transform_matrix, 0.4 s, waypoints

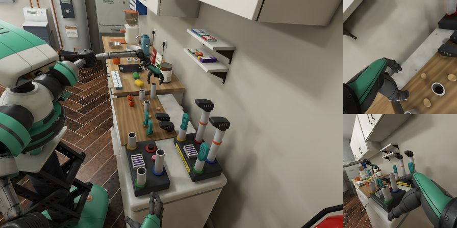R 516 -286 178, -35 82 -45, 71 55 45, 96, tips 15 -12 123, 21 106 124, 4 106 125, -13 107 122, -28 104 102. L 489 598 208, 0 -1 -100, -100 -10 0, 63, tips 15 -8 124, 23 -86 125, 7 -86 125, -10 -41 66, -22 -39 59. Base. Camera 551 -626 857, 6 80 -60, 99 2 12
right matrix: -0.611 0.709 -0.351 0.516 0.159 0.545 0.823 -0.286 0.775 0.447 -0.446 0.178; gripper: 0.096; thumb: 0.015 -0.012 0.123; index: 0.021 0.106 0.124; middle: 0.004 0.106 0.125; ring: -0.013 0.107 0.122; little: -0.028 0.104 0.102
left matrix: 0.095 -0.995 0.003 0.489 -0.995 -0.095 -0.007 0.598 0.007 -0.002 -1.000 0.208; gripper: 0.063; thumb: 0.015 -0.008 0.124; index: 0.023 -0.086 0.125; middle: 0.007 -0.086 0.125; ring: -0.010 -0.041 0.066; little: -0.022 -0.039 0.059
base: 0.000 0.000 0.000

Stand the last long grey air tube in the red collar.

right matrix: -0.611 0.709 -0.352 0.516 0.159 0.545 0.823 -0.286 0.775 0.447 -0.446 0.178
left matrix: 0.179 -0.984 0.004 0.477 -0.984 -0.179 -0.002 0.699 0.002 -0.003 -1.000 0.167; middle: 0.007 -0.087 0.125; little: -0.021 -0.039 0.059
